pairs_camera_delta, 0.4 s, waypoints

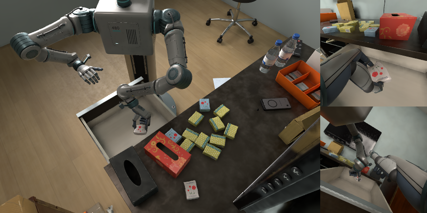R -347 -142 1190, 64 73 25, 34 2 -94, 0, tips 65 96 79, 22 70 106, 5 73 112, -12 68 107, -31 62 93. L -96 123 1155, -8 93 36, -98 -13 13, 27, tips 15 -10 122, 15 -68 123, 7 -36 84, -9 -31 76, -18 -32 68. Camera 1555, -3 -56 -83

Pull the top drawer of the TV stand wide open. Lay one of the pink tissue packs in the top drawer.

R: position x=+0 y=+0 z=+0 thumb thumb_x=+0 thumb_y=+0 thumb_z=+0 index index_x=+0 index_y=+1 index_z=+0 middle middle_x=+1 middle_y=+0 middle_z=+0 little little_x=+1 little_y=+0 little_z=-1 | L: position x=-17 y=+48 z=+80 rotation rx=+0.7 ry=+5.1 rz=+7.2 grip=-15 thumb thumb_x=+0 thumb_y=-2 thumb_z=-1 index index_x=+1 index_y=+4 index_z=-1 middle middle_x=+0 middle_y=+0 middle_z=+0 ring ring_x=+0 ring_y=+0 ring_z=+0 little little_x=+1 little_y=+0 little_z=+1
